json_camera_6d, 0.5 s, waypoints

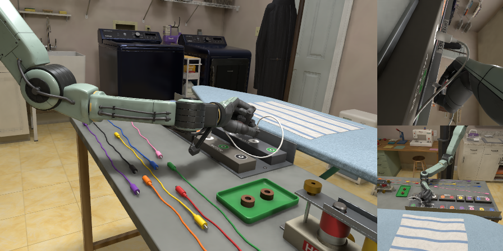R 204 9 837, 91 35 20, 0 -50 87, 0, tips 22 42 129, 24 66 132, 8 54 75, -13 52 67. Base. Camera 329, 6 -95 -31
{"arm": {"position": [0.204, 0.009, 0.837], "rotation": [-0.407, 0.791, 0.456, -0.001, -0.500, 0.866], "gripper": 0.000, "thumb": [0.022, 0.042, 0.129], "index": [0.024, 0.066, 0.132], "middle": [0.008, 0.054, 0.075], "ring": [-0.013, 0.052, 0.067]}, "base": [0.000, 0.000, 0.000]}

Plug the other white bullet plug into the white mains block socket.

{"arm": {"position": [0.204, 0.009, 0.844], "rotation": [-0.346, 0.900, 0.265, -0.017, -0.288, 0.958], "gripper": 0.000, "thumb": [0.025, 0.060, 0.119], "index": [0.029, 0.049, 0.120], "middle": [0.008, 0.054, 0.075], "ring": [-0.013, 0.052, 0.067]}, "base": [0.000, 0.000, 0.000]}
